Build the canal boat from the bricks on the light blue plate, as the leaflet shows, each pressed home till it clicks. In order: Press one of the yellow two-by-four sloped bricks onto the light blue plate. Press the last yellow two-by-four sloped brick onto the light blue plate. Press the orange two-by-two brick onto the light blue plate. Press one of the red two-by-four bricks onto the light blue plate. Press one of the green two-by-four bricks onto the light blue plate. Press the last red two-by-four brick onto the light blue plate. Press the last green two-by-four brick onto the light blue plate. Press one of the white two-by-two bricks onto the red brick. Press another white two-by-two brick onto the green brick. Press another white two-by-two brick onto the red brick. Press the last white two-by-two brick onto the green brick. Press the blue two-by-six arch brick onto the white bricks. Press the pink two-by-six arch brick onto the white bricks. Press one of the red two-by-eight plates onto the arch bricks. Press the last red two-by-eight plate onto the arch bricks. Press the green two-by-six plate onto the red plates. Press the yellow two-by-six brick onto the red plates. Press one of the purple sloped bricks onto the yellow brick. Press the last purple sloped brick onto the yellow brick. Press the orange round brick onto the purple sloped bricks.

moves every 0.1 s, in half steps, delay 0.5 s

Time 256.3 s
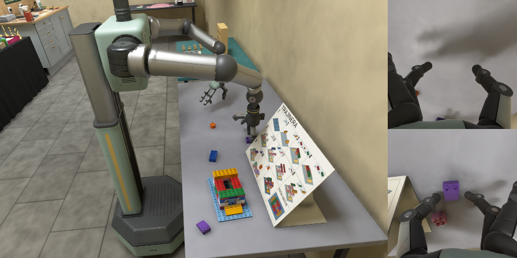C535 R559695506500600504496496600042t500469645i523602629m500529647r477601630e516582456 L521685594500600500588500547076t500548645i523398629m500454646r477399631e478585646

Rt500527488i500494505m500462480r500494505
Ri500494505r500494505
R496494499t500526488i500494505m500463480r500494505
R483480499i500493505r500493505
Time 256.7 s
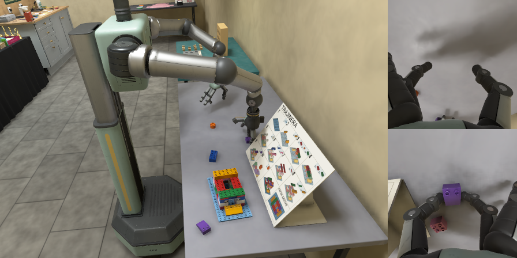C535 R558697506500600504495496600027t500476645i523601630m500521646r477601630e516584456 L521685594500600500588500547076t500548645i523398629m500454646r477399631e478585646

R466464499t500526489
R437460489e497468454
R411462475i500496503r500496503e490468432
R408466444i500495503m500462480r500495503e481472411
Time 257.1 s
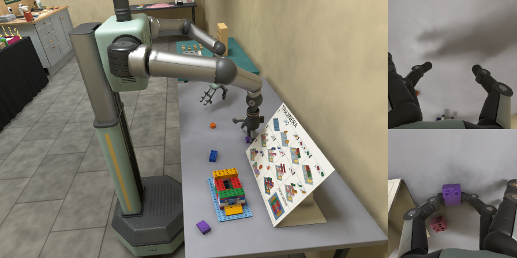C535 R558697506500600504495496600025t500478644i523595636m500520646r477595636e516584456 L521685594500600500588500547076t500548645i523398629m500454646r477399631e478585646

R415464417501498502500i500497502r500497502e473468401
R428464398501496502500
R442464391
R452466381499496503500
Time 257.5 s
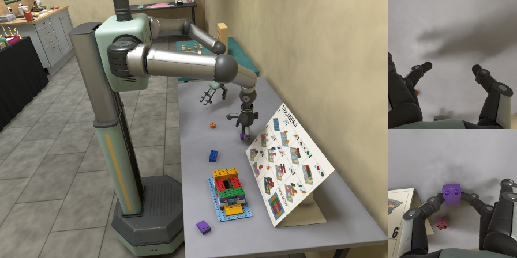C535 R543688502501600504495496600025t500478644i523589640m500520646r477589640e515577445 L521685594500600500588500547076t500548645i523398629m500454646r477399631e478585646

R462464380
R471464383498496501500e428474410
R479464380496494501500e425478420
R488464375496494501500e422484429
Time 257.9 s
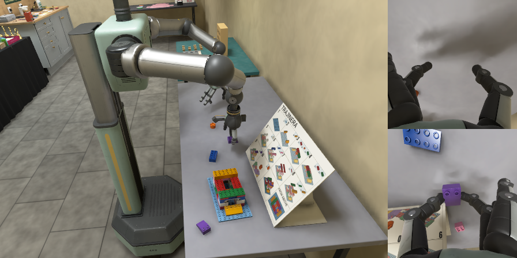C535 R530681483500600505494495600025t500478644i523586642m500520646r477586642e507570421 L521685594500600500588500547076t500548645i523398629m500454646r477399631e478585646

R494468382498494501500e423490439
R500472392498494501500e434492453
R502482413
R504502442498498501500
